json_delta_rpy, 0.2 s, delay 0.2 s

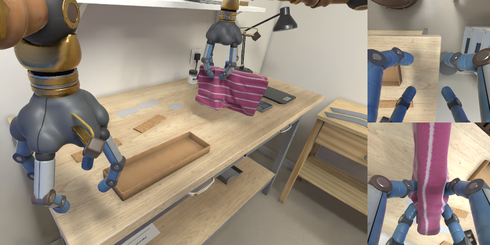R 648 -268 1115, -2 1 -100, 22 98 0, 50, tips 0 -37 179, 35 7 178, 7 33 179, -34 -6 178. L 485 328 1049, 0 0 -100, -71 70 1, 79, tips 0 49 179, 49 0 179, 0 -49 179, -50 0 179. Base. Camera 161 407 1367, 59 -63 -51, -68 -72 10

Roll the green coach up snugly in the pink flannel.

{"right": {"position": {"x": 3.8, "y": -6.0, "z": -0.1}, "rotation": {"roll": -0.2, "pitch": -0.4, "yaw": -8.2}, "grip": 0.18}}
